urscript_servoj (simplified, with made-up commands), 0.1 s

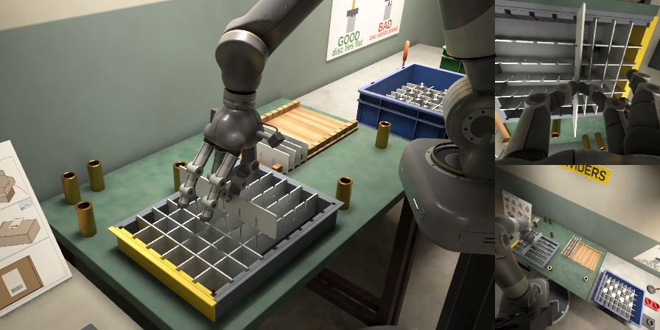R joints 13 15 16 123 -9 45 -63, 512 46 984, 7 11 -99, 61 78 13, 0, tips 0 -10 175, 30 95 176, 0 9 177, -30 96 176. Torso joints 767. Base. Camera 433 822 1501, 5 -86 -51, -100 -7 2
servoj([0.2184, 0.2596, 0.2819, 2.1384, -0.1538, 0.7863, -1.0969])
rq_move(255)
set_thumb([0.000, -0.010, 0.175])
set_index([0.030, 0.095, 0.176])
set_middle([0.000, 0.009, 0.177])
set_ring([-0.030, 0.096, 0.176])
set_torso([0.767])
set_base([0.000, 0.000, 0.0000])

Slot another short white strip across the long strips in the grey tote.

servoj([0.2196, 0.2680, 0.2832, 2.1454, -0.1437, 0.7643, -1.0962])
set_thumb([0.000, 0.011, 0.164])
set_middle([0.000, -0.023, 0.158])
set_base([0.000, 0.000, 0.0001])
